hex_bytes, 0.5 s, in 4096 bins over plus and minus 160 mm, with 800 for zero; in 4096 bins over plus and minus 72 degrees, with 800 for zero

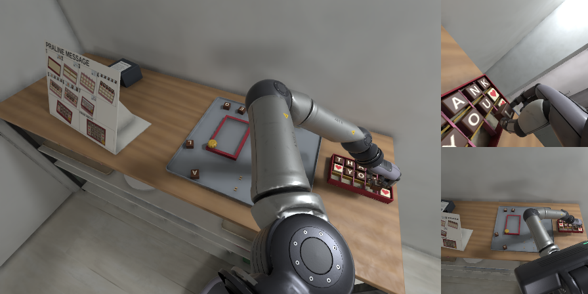R 480 564 308, 21 97 -9, 89 -23 -40, 14, tips 12 20 104, 13 57 106, 6 37 57, -8 35 50. Base. Head -46 52. Camera 1426, 0 78 62, 100 0 0

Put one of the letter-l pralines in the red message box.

8027B794980D7F680CFFF800800800800800800800800800800800800800800800800800
